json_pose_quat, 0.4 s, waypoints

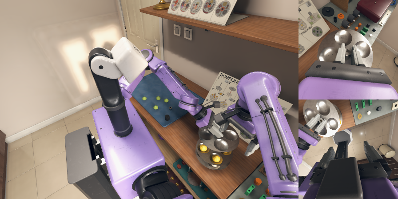R 369 -209 397, 0 0 -100, 0 -100 0, 94. L 455 -89 235, 45 -59 -67, -79 -61 0, 22. Base. Camera 22 -379 863, 27 71 -66, 90 -43 -10
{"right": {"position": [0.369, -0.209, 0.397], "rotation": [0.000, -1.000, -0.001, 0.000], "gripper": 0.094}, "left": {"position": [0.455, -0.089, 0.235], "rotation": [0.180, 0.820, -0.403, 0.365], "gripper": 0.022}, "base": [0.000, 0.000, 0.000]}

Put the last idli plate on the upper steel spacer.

{"left": {"position": [0.456, -0.091, 0.217], "rotation": [0.188, 0.811, -0.420, 0.361], "gripper": 0.000}}
